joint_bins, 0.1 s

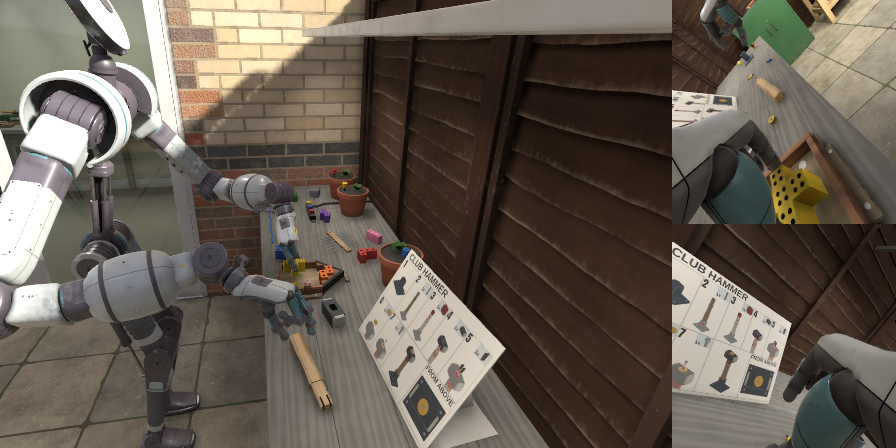R joints -18 46 16 121 -4 -54 58, 518 -599 949, 37 -28 -88, 76 -46 46, 36, tips 22 19 153, 22 96 155, 8 54 93. L joints 38 21 -51 102 50 -65 -43, 560 -102 847, 25 -3 -97, 2 100 -3, 48, tips 21 -11 153, 21 -103 155, 9 -56 79. Torso joints 561. Base. Camera 453 -1340 1571, 19 89 -42, 98 -20 2

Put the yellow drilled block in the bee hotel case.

128 128 128 128 128 128 128 77 128 128 128 128 128 128 128 128 128 128 128 128 127 128 129 127 71 128 128 128 128 128 128 128 128 128 128 128 128 128
